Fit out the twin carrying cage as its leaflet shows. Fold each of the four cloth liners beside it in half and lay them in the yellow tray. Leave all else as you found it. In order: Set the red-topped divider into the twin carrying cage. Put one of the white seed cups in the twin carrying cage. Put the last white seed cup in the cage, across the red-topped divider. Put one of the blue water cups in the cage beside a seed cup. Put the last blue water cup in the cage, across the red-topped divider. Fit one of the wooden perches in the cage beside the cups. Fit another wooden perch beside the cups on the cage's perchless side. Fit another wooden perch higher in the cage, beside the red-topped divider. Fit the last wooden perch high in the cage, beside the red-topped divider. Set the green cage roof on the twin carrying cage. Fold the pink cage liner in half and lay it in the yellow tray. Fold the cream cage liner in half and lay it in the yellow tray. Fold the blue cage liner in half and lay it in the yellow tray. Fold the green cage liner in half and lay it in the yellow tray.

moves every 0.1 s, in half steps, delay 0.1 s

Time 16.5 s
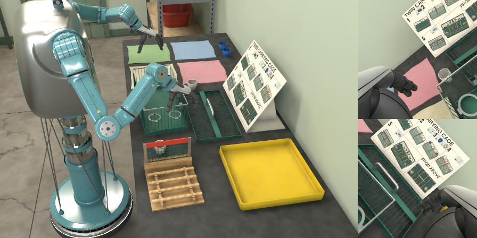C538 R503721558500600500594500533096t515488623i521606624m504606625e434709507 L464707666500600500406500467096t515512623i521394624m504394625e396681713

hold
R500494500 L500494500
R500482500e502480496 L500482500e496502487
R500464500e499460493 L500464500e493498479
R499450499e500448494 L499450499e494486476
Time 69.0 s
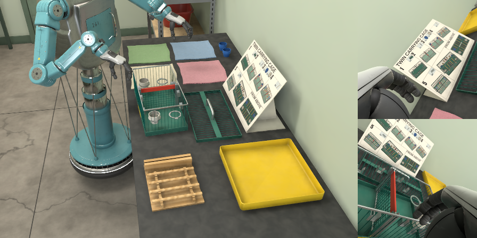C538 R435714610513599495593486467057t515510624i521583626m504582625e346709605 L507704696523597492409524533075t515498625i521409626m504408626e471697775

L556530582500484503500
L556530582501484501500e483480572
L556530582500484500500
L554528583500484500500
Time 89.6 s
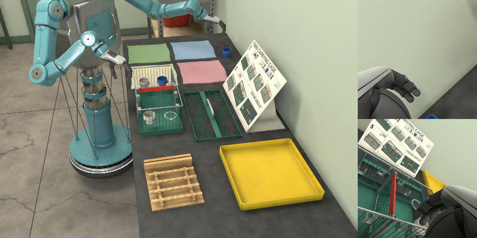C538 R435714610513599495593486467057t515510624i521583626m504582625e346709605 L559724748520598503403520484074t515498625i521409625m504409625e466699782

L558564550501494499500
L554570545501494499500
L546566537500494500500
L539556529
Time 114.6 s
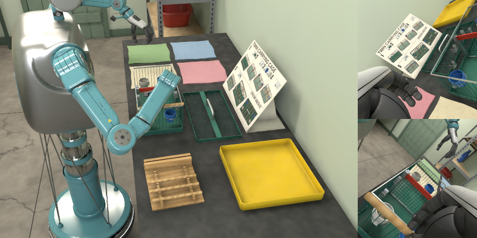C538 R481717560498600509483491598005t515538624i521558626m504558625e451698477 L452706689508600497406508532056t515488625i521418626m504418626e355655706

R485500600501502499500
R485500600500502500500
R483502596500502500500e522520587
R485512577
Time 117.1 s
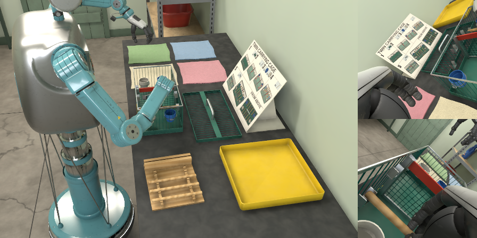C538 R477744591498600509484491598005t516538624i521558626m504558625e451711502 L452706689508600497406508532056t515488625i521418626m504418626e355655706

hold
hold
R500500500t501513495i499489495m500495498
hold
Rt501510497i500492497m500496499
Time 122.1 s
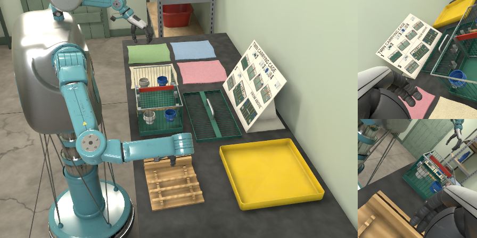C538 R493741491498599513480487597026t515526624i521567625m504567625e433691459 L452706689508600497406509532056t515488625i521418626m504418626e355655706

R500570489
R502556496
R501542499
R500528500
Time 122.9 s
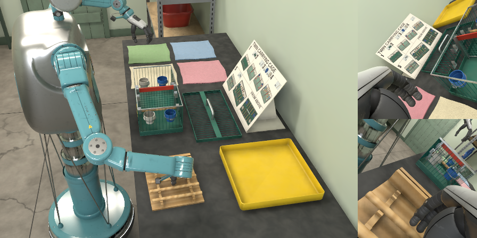C538 R493757489498599512480488597026t515526624i521567625m504567625e435696464 L452706689508600497406508532056t515488625i521418626m504418626e355655706

hold
Rt500505500i500496500m500495500
hold
Rt500505500i500496500m500495500
Rt500504500i500496500m500494500
Rt500504500i500496500m500495500
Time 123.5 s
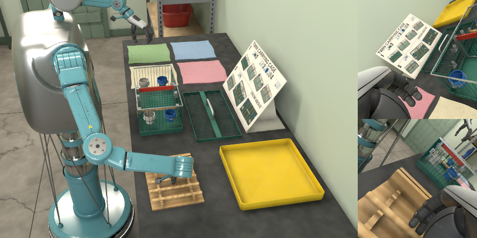C538 R493757489498599512480488597016t515531624i521563625m504562626e435696464 L452706689508600497406508532056t515488625i521418626m504418626e355655706

Rt500504500i500496500m500494500
Rt500504500i500496500m500500499
Rt500504500i500495500
R501502499t500502500i500499500m500497499
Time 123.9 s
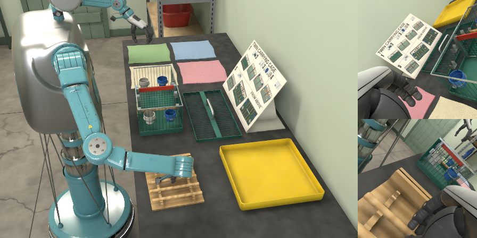C538 R493757490498599512480488597009t515536625i521559626m504560626e435696464 L452706689508600497406509532056t515488625i521418626m504418626e355655706

Rt500507498i500495498m500493499
Rt501512495i499491496m500492497
Rt501514495i499490496m501492497
hold
Rt501513495
hold
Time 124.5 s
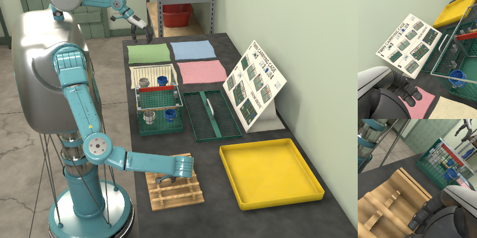C538 R493757490498599512480488597006t516537624i521558625m504558626e435696464 L452706689508600497406509532056t515488625i521418626m504418626e355655706

hold
R500492497
R500478500
R500458503
R500442506t500502499i500498499m500498499
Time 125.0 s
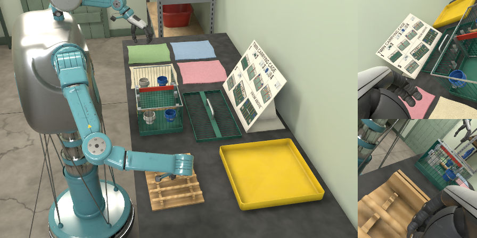C538 R493753490498599512480488597000t515544621i520554624m505552624e434694462 L452706688508600497406508532056t515488625i521418626m504418626e355655706

R500420511t501503499i500497499
R498406518t500493503i501503502m499501502
R498400524t500497503i501500502m499498502
R496402531i501499501e503466480
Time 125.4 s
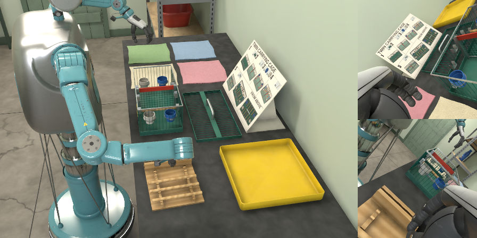C538 R493734493498599512480488597000t515540624i521556625m504553625e433688457 L452706689508600497406509532056t515488625i521418626m504418626e355655706

R494412549t500503501i500495500m500498500e506470486
R491426566499500501500t500503499i500497499m500498499
R492458555t501509497i499494498m501497498
R497486525t501514494i499490496m501495497
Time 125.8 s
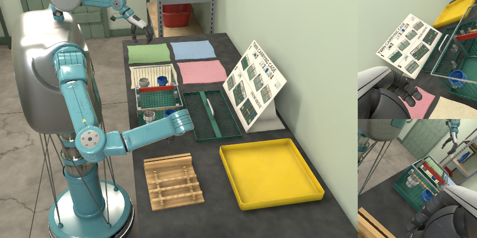C538 R491719504498599510480490597000t515542624i521552625m504550625e434683455 L452706689508600497406508532056t515488625i521418626m504418626e355655706

Rt501507498i499495498m500498499
Rt500502499i500498499m499500500
R500500500500500500500m500501500
R500506497t500497500i500503500m500505501
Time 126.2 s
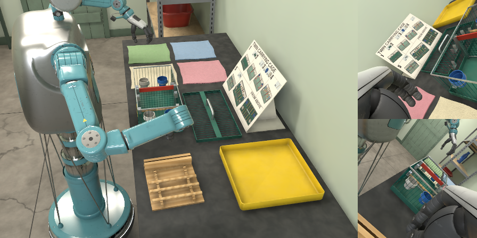C538 R491719505498599511480489597000t515542624i521552625m504550625e434684455 L452706688508600497406508532056t515488625i521418626m504418626e355655706

R500516492t500489501i500511501m500509501
R502532484497500500500t500484501i500513500m500514501
R502546479i500513500m500514500
R502562470497500500500t500492500m500510500
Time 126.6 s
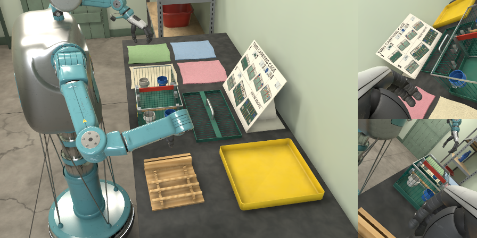C538 R491725502498600509480490598020t515529625i521565625m504563625e433685456 L452706689508600497406509532056t515488625i521418626m504418626e355655706

R502574465496500498500
R502578462496500498500i500501500
R504578463496500498500
R504566466496500498500
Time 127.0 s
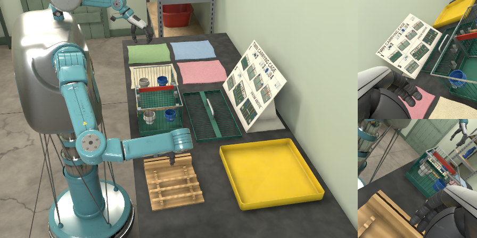C538 R492741494498600507480493598028t515526624i521568625m504568626e432689458 L452706689508600497406509532056t515488625i521418626m504418626e355655706

R502554473
R502538482497500500500
R502522490
R502510496
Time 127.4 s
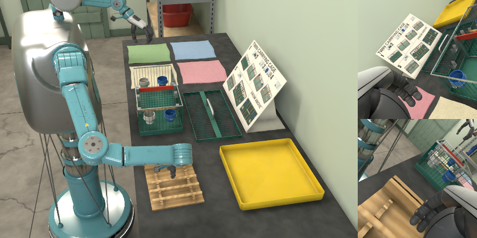C538 R492749490498600506480494598028t515526624i521568625m504568626e433692460 L452706689508600497406508532056t515488625i521418626m504418626e355655706

R500502497499500499500
R500500500
hold
hold
R500506500
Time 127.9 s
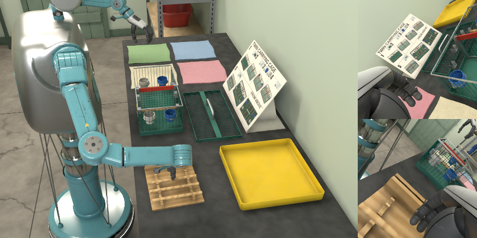C538 R492750490499600505480495598028t515526624i521568625m504568626e433692460 L452706689508600497406508532056t515488625i521418626m504418626e355655706

R500516500
R500528500
R500534500
R499530501
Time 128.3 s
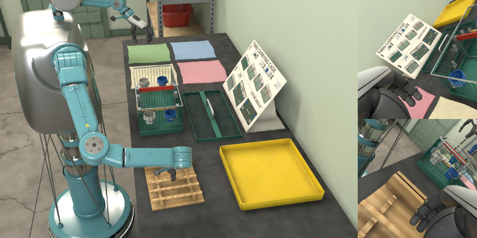C538 R492754490499600505480495598028t515526624i521568625m504568626e433694461 L452706689508600497406508532056t515488625i521418626m504418626e355655706

R500520500
R500510500
hold
hold
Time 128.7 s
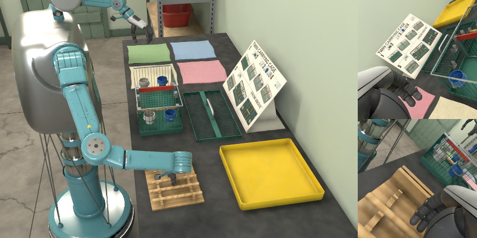C538 R492758490499600505480495598028t515526624i521568625m504568626e434695462 L452706689508600497406508532056t515488625i521418626m504418626e355655706

hold
Rt500506500i500496500m500494500
hold
Ri500496500m500494500
Rt500505500i500495500m500494500
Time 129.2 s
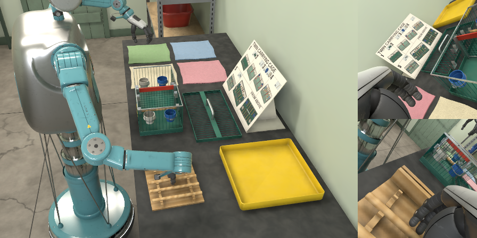C538 R492758490499600505480495598018t515531624i521565625m504562626e433695462 L452706689508600497406508532056t515488625i521418626m504418626e355655706

Rt500504500m500494500
Rt500504500i500495500m500494500
Rt500505500i500495500m500499499
Rt500500499i500495500
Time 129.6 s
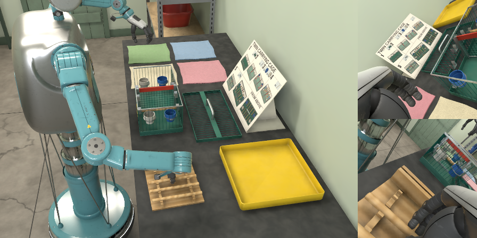C538 R492758490499600505480495598010t515534625i521560625m504558626e433695462 L452706689508600497406509532056t515488625i521418626m504418626e355655706

hold
Rt501508497i499496498m501494498
Rt501515496i499492497m501492498
Rt502520494i499489495m500491497
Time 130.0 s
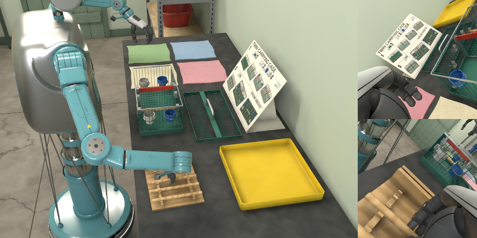C538 R492758490499600505480495598007t515535624i521558625m504558626e433695462 L452706689508600497406508532056t515488625i521418626m504418626e355655706

Rm500492497
hold
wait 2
R500492500
R500478500
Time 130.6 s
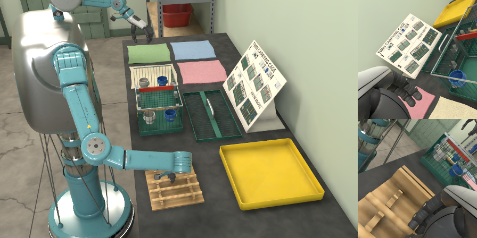C538 R492758490499600505480495598006t515536624i521558625m504558626e433695462 L452706689508600497406508532056t515488625i521418626m504418626e355655706

R500458503
R501440507
R500420511
R500406517
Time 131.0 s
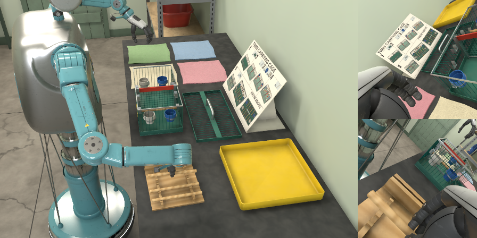C538 R492745491499600505480495598006t515536624i521558625m504557626e432690459 L452706689508600497406508532056t515488625i521418626m504418626e355655706

R499400523
R498402530e506462480
R495412547
R491428566
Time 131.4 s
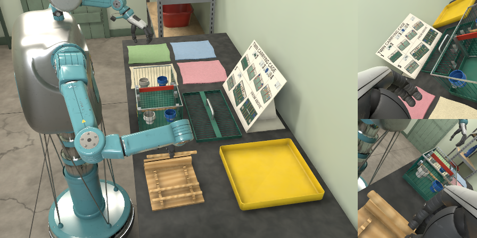C538 R492725498499600505480495598006t515536624i521558625m504557626e433683455 L452706688508600497406508532056t515488625i521418626m504418626e355655706

R489450585500502500500
R486472596
R483488601
R483496604
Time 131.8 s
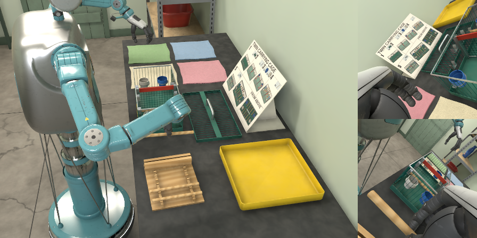C538 R489718517499600504481496598006t515536624i521558625m504557626e438683457 L452706689508600497406508532056t515488625i521418626m504418626e355655706

R483500604500500500500
R486500604500502500500
R486500604
R483500604
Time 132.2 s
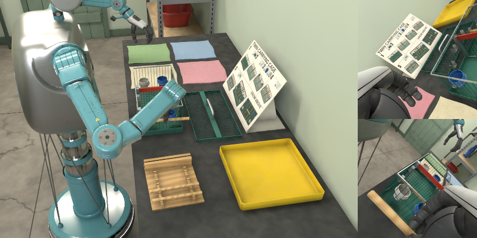C538 R485718538499600503482497598006t515536624i521558625m504557626e446690465 L452706689508600497406508532056t515488625i521418626m504418626e355655706

R483500604
R483500604499502499500
R485500603
R485498603
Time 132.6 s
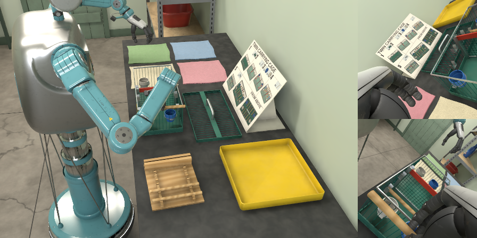C538 R482718560499600502482498598006t515536624i521558625m504557626e455697480 L452706689508600497406508532056t515488625i521418626m504418626e355655706

R485498603
R482500603t500518494e526524591
R482500603500502500500e522520593
R483500604e520514594
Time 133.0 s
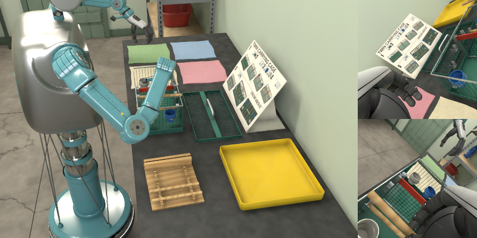C538 R478718582499600502483498599006t515536624i521558625m504557626e461702499 L452706689508600497406508532056t515488625i521418626m504418626e355655706

R485500603
R485500603
R485498603499502499500
R482498603
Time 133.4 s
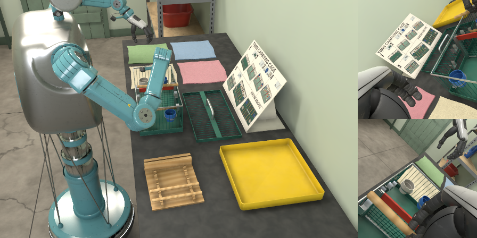C538 R474718604499600501484499599006t515536625i521558625m504557626e464702519 L452706688508600497406508532056t515488625i521418626m504418626e355655706

R482498603e513476581
R483500601e511470578
R486500601501502499500
R485502600
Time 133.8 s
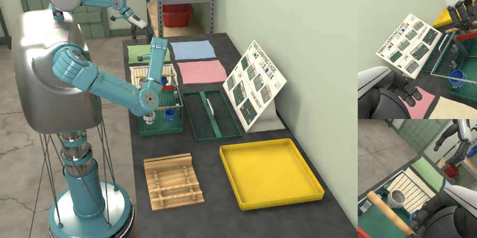C538 R471718622500600500484500599006t515536625i521558625m504557626e466698532 L452706689508600497406508532056t515488625i521418626m504418626e355655706

R488514583
R491526561500500500500e490486545
R496530531e500490517
R500524508e504496499
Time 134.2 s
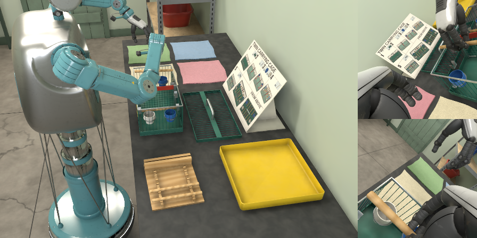C538 R469722639500600499485501599006t515536625i521558625m504557626e464693548 L452706689508600497406508532056t515488625i521418626m504418626e355655706

R500516500e503502492
hold
hold
hold
R499504499502500496500
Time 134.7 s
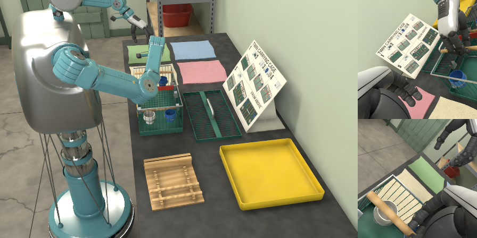C538 R469724639500600500485500599006t515536625i521558625m504557626e464693547 L452706689508600497406508532056t515488625i521418626m504418626e355655706

R499510499502498493500
R500528500500498494500
R500546500500498497500
R500556500
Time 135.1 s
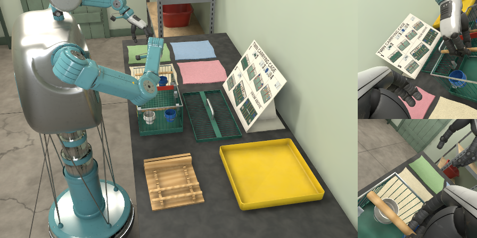C538 R468728639503600501484500599006t515536625i521558625m504557626e463695546 L452706689508600497406509532056t515488625i521418626m504418626e355655706

R500558500
R500550500
R499540501
R500530500
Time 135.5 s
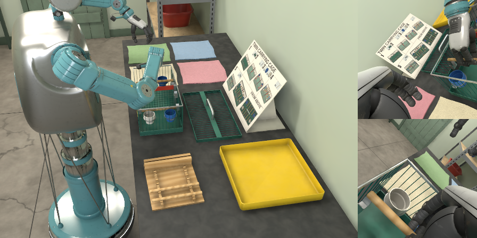C538 R468738639503600501483500599006t515536625i521558625m504557626e461698545 L452706689508600497406508532056t515488625i521418626m504418626e355655706

R500526500
R500524500
R500520500
hold
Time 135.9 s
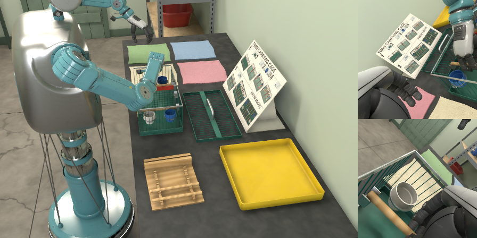C538 R468744639503600501483500599006t515536625i521558625m504557626e459700545 L452706689508600497406508532056t515488625i521418626m504418626e355655706

hold
R500500500
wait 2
Rt500509497i500495498m500496498
Rt500501500i500499500m500499500
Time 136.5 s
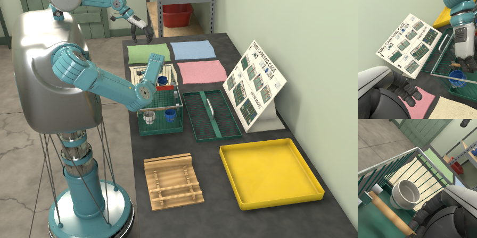C538 R468745639504600501483500599007t515536625i521558625m504558626e459701545 L452706689508600497406508532056t515488625i521418626m504418626e355655706

Rt500499500i500501500m500501500
Rt500499500i500502500m500502500
Rt500498500i500502500m500502500
Rt500498500i500503500m500503500
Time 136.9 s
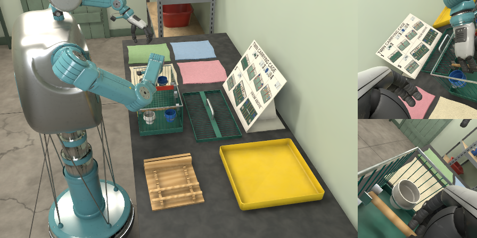C538 R468745639504600501483500599011t515534625i521560625m504560626e459701545 L452706689508600497406508532056t515488625i521418626m504418626e355655706

Rt500495499i500505500m500505499
Ri500503500
hold
hold
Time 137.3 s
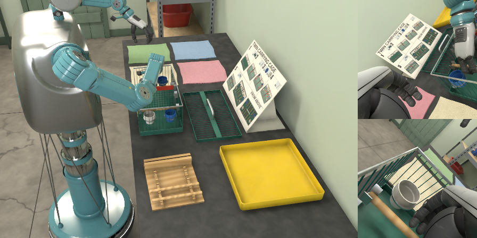C538 R468745639504600501483500599020t515529624i521564625m504564625e459701545 L452706689508600497406508532056t515488625i521418626m504418626e355655706

hold
hold
hold
hold
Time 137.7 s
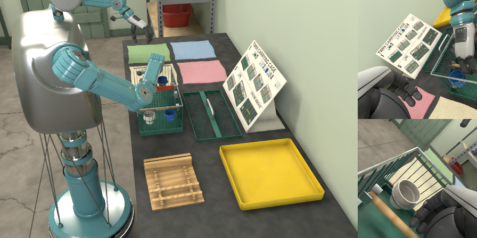C538 R468745639503600501483500599020t515529624i521564625m504565625e459701545 L452706689508600497406508532056t515488625i521418626m504418626e355655706

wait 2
R500490500t500497500i500503500m500503500
R500478500
R500460500i500503500
R500444500
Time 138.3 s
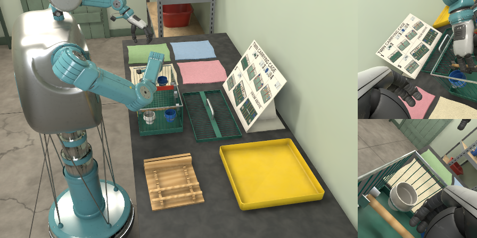C538 R468741639504600501483500599026t514526624i521567625m504567625e460699545 L452706689508600497406508532056t515488625i521418626m504418626e355655706

R500424500
R500408497
R502404484
R505412465
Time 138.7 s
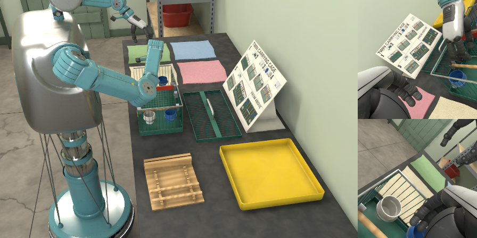C538 R469723638504600501483500599026t515526624i521567625m504568625e465694546 L452706689508600497406509532056t515488625i521418626m504418626e355655706

R510444435
R515476411
R517494399501498501500
R517500396
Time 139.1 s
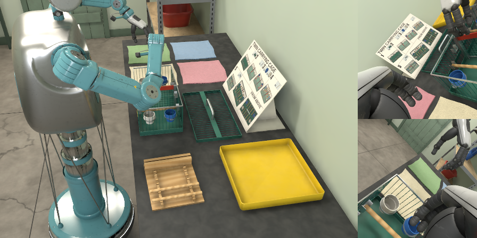C538 R471715621504600502483499599026t515526624i521567625m504568625e469695532 L452706688508600497406509532056t515488625i521418626m504418626e355655706

R517502396
R517502396500498503500
R515502394
R517502396
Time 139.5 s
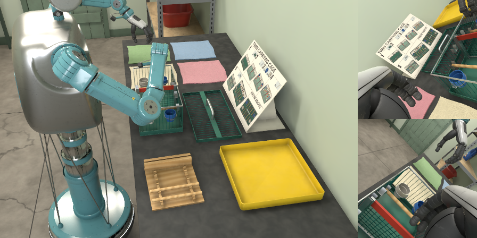C538 R475715599503600503482498598026t515526624i521567625m504568625e468696511 L452706689508600497406509532056t515488625i521418626m504418626e355655706

R515502397
R515500397500500503500
R517500396
R517502396500498503500
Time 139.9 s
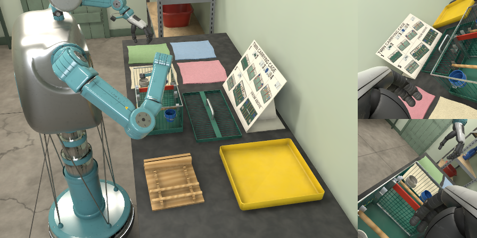C538 R478715580502600503482497598026t515526624i521567625m504568625e465695495 L452706689508600497406509532056t515488625i521418626m504418626e355655706

R515502397
R517502399
R518500397501500501500
R517500396
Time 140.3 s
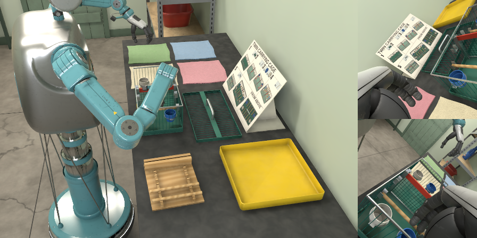C538 R481715558501600504481497598026t515526624i521567625m504568625e458689476 L452706689508600497406509532056t515488625i521418626m504418626e355655706

R517500396
R515502397501498501500
R517504396
R517506396
